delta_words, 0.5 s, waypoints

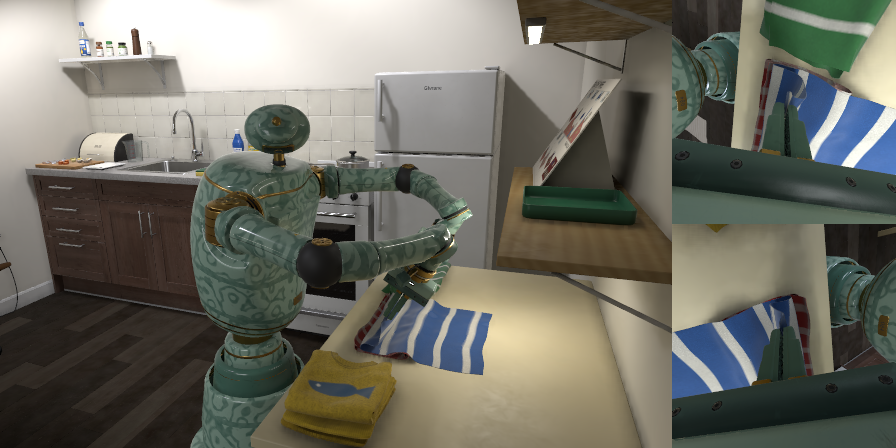R 119 519 1054, -46 87 18, -82 -49 31, 2. L 223 520 1318, -45 88 17, 82 48 -30, 2. Base. Camera 1392, -1 27 96, 100 2 0

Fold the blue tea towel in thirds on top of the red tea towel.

R right 24 down 44 near 10 tipaway 2 tipleft 5 close 2 L right 24 down 42 near 8 tipaway 2 tipleft 5 close 1 B500500500
